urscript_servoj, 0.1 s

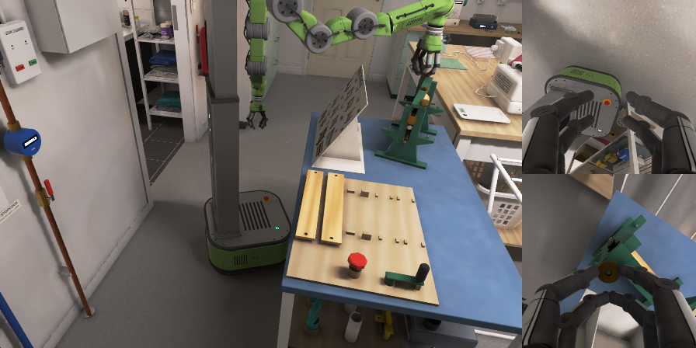R joints 3 48 45 16 126 140 -154, 673 -234 1114, 0 0 -100, 12 -99 0, 21, tips 19 -19 145, 18 18 146, -18 5 141, -18 -5 141. L joints 74 -3 -6 70 155 86 -88, 135 388 604, -6 -20 -98, 98 19 -10, 40, tips 18 28 147, 18 -27 147, -18 -27 147, -18 27 147. Torso joints 783. Base. Camera -295 -1485 1574, 20 80 -56, 97 -22 3
servoj([0.0605, 0.8457, 0.7798, 0.2717, 2.2035, 2.4378, -2.6892]) # right
rq_move(213) # right
set_thumb([0.019, -0.019, 0.145]) # right
set_index([0.018, 0.018, 0.146]) # right
set_middle([-0.018, 0.005, 0.141]) # right
set_ring([-0.018, -0.005, 0.141]) # right
servoj([1.2979, -0.0529, -0.1017, 1.2167, 2.7014, 1.5095, -1.5385]) # left
rq_move(175) # left
set_thumb([0.018, 0.028, 0.147]) # left
set_index([0.018, -0.027, 0.147]) # left
set_middle([-0.018, -0.027, 0.147]) # left
set_ring([-0.018, 0.027, 0.147]) # left
set_torso([0.783])
set_base([0.000, 0.000, 0.0000])

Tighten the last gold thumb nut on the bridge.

servoj([0.0446, 0.8442, 0.7006, 0.3968, 2.1502, 2.5123, -2.2141]) # right
rq_move(244) # right
set_thumb([0.019, 0.008, 0.132]) # right
set_index([0.018, -0.021, 0.123]) # right
set_middle([-0.018, -0.018, 0.127]) # right
set_ring([-0.018, 0.019, 0.127]) # right
servoj([1.2967, -0.0510, -0.1023, 1.2141, 2.7016, 1.5085, -1.5368]) # left
rq_move(174) # left
set_thumb([0.018, 0.029, 0.147]) # left
set_index([0.018, -0.028, 0.147]) # left
set_middle([-0.018, -0.028, 0.147]) # left
set_ring([-0.018, 0.028, 0.147]) # left
set_base([0.000, 0.000, 0.0004])
